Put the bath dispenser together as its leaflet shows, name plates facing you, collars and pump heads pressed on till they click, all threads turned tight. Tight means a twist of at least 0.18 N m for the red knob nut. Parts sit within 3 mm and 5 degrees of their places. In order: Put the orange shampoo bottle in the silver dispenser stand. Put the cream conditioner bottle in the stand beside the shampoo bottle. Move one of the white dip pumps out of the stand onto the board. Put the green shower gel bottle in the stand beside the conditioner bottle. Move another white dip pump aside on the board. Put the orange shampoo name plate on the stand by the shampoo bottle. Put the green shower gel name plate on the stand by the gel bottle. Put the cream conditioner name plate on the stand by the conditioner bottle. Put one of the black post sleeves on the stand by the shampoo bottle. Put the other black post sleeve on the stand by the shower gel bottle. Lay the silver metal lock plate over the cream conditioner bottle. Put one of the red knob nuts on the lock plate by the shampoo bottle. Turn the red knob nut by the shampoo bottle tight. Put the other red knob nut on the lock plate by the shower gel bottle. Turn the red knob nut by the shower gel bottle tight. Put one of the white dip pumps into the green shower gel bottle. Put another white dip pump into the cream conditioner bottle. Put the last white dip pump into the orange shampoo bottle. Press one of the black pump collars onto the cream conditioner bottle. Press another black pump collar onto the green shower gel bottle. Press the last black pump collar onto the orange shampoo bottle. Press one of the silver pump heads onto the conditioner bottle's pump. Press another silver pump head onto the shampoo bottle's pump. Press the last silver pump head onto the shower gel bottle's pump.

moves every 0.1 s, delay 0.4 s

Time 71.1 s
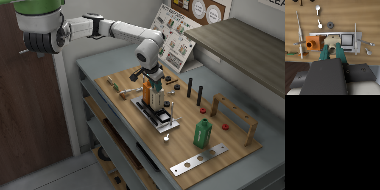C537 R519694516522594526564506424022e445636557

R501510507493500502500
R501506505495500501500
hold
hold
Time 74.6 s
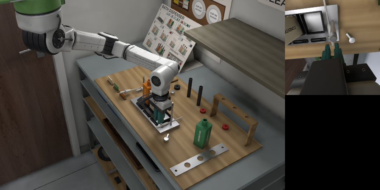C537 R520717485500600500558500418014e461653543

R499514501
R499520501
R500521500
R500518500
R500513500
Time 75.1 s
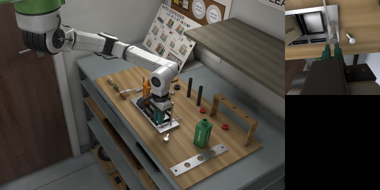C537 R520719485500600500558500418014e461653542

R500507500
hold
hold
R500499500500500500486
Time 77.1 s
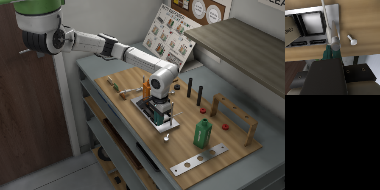C537 R520718486500600500558500419008e460653543

R517451487500494500500e530460497
R530469479500494500500e537471485
R539492474500494500500e538490474
R538519478500493499500e529505473
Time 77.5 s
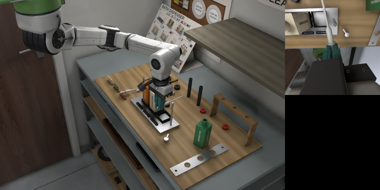C537 R520695486501600501565500424008e464644546

R532538488501493499500
R524550499501494499500
R518555505500494499500
R514557508500494498500
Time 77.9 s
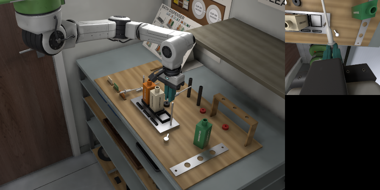C537 R532682478500600501571501430008e479632540

R513557508501494498500
R511552507501495499500
R509546507501496499500
R506536505
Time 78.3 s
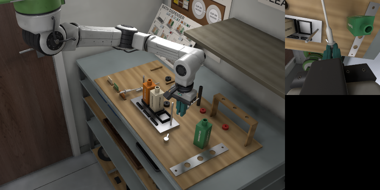C537 R543700476500600502578501437008e483640532

R503526503
R501514501500500500500
hold
hold
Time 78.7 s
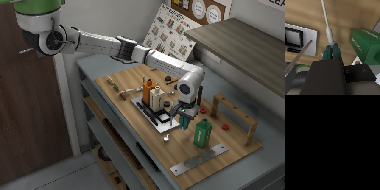C537 R548721478501600503582500443008e482651526

hold
R499501501
R499504501
R499507500
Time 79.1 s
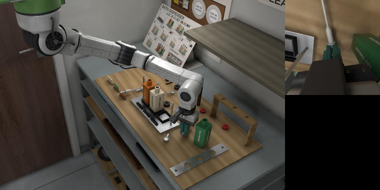C537 R549729479502600503583500444008e481654524

R499508500
hold
R500502500
hold
hold
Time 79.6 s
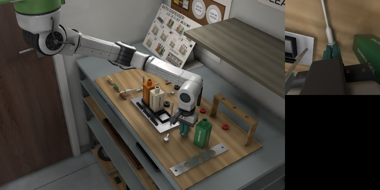C537 R548731479502600503583500444008e481655524

R500499500500500500515
hold
hold
R500500500
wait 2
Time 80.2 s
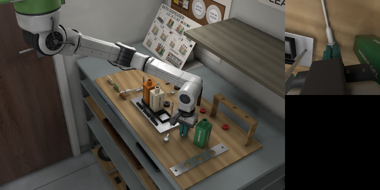C537 R548732479502600503583500444008e481655524

hold
hold
R500490500e502494504
R500478500500500500521e502489508
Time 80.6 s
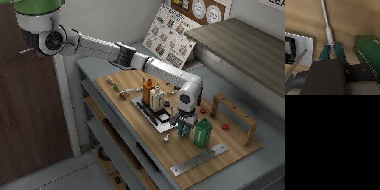C537 R548732479502600503583500444023e481655523

R500467500e502485510
R500461499499502500500e503483510
R500455499499503500500e504480510
R500451500500504501500e505478510
R500450499500505501500e507476508
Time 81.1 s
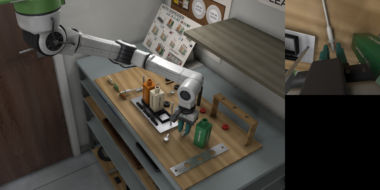C537 R548726479502600503583500444023e481653525

R502450498499505501500e508475506
R507451494499504501500e512474500
R514456489499504501500e517474493
R524469481499505501500
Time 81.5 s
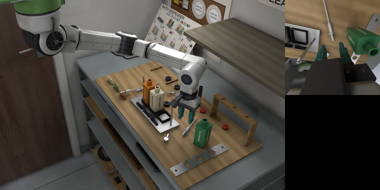C537 R548707479502600502580500440042e483645529

R532485476500505501500
R532501476500504500500
R527511481500503500500
R516516489
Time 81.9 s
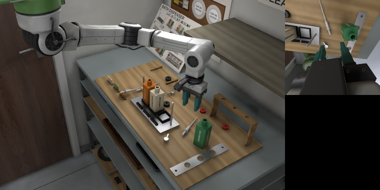C537 R553687476501600501576500435044e488634530

R507517495
R502512499
R500505500
hold
